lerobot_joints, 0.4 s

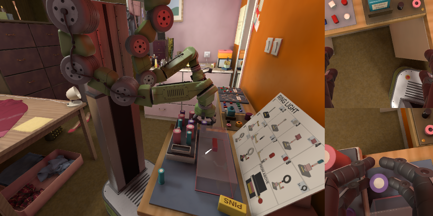R joints -40 -8 55 50 61 -100 53, 370 208 85, -16 52 -84, 95 30 0, 5, tips 18 -12 144, 18 8 142, -18 20 147, -18 -21 146. L joints 66 -48 47 117 61 -122 84, 265 411 150, 40 12 -91, 21 -98 -4, 126, tips 18 74 147, 18 -74 147, -18 -74 147, -18 74 147. Torso joints 752. Base. Camera 640 -443 495, -58 68 -45, 77 64 -3
{"right_j1.pos": -39.7, "right_j2.pos": -8.3, "right_j3.pos": 54.5, "right_j4.pos": 49.5, "right_j5.pos": 61.3, "right_j6.pos": -99.9, "right_j7.pos": 52.6, "right_grip.pos": 4, "right_thumb_x.pos": 18.4, "right_thumb_y.pos": -12.5, "right_thumb_z.pos": 143.6, "right_index_x.pos": 18.4, "right_index_y.pos": 8.2, "right_index_z.pos": 142.3, "right_middle_x.pos": -18.4, "right_middle_y.pos": 20.3, "right_middle_z.pos": 146.7, "right_ring_x.pos": -18.4, "right_ring_y.pos": -20.6, "right_ring_z.pos": 146.4, "left_j1.pos": 65.6, "left_j2.pos": -47.7, "left_j3.pos": 47.0, "left_j4.pos": 116.9, "left_j5.pos": 60.8, "left_j6.pos": -122.1, "left_j7.pos": 84.1, "left_grip.pos": 100, "left_thumb_x.pos": 18.4, "left_thumb_y.pos": 74.0, "left_thumb_z.pos": 146.6, "left_index_x.pos": 18.4, "left_index_y.pos": -74.1, "left_index_z.pos": 146.5, "left_middle_x.pos": -18.4, "left_middle_y.pos": -74.1, "left_middle_z.pos": 146.5, "left_ring_x.pos": -18.4, "left_ring_y.pos": 74.1, "left_ring_z.pos": 146.5, "t1.pos": 752.1, "forward.pos": 0.0, "left.pos": 0.0, "turn_left.pos": 0.0}

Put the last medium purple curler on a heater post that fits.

{"right_j1.pos": -39.4, "right_j2.pos": -16.3, "right_j3.pos": 68.0, "right_j4.pos": 54.7, "right_j5.pos": 65.0, "right_j6.pos": -110.2, "right_j7.pos": 65.5, "right_grip.pos": 18, "right_thumb_x.pos": 18.4, "right_thumb_y.pos": -19.0, "right_thumb_z.pos": 146.2, "right_index_x.pos": 18.4, "right_index_y.pos": 19.7, "right_index_z.pos": 146.5, "right_middle_x.pos": -18.4, "right_middle_y.pos": 19.2, "right_middle_z.pos": 146.9, "right_ring_x.pos": -18.4, "right_ring_y.pos": -18.4, "right_ring_z.pos": 147.0, "left_j1.pos": 65.6, "left_j2.pos": -47.7, "left_j3.pos": 47.0, "left_j4.pos": 116.9, "left_j5.pos": 60.8, "left_j6.pos": -122.1, "left_j7.pos": 84.1, "left_grip.pos": 100, "left_thumb_x.pos": 18.4, "left_thumb_y.pos": 74.0, "left_thumb_z.pos": 146.6, "left_index_x.pos": 18.4, "left_index_y.pos": -74.1, "left_index_z.pos": 146.5, "left_middle_x.pos": -18.4, "left_middle_y.pos": -74.1, "left_middle_z.pos": 146.5, "left_ring_x.pos": -18.4, "left_ring_y.pos": 74.1, "left_ring_z.pos": 146.5, "t1.pos": 752.1, "forward.pos": -0.1, "left.pos": -0.2, "turn_left.pos": 0.0}
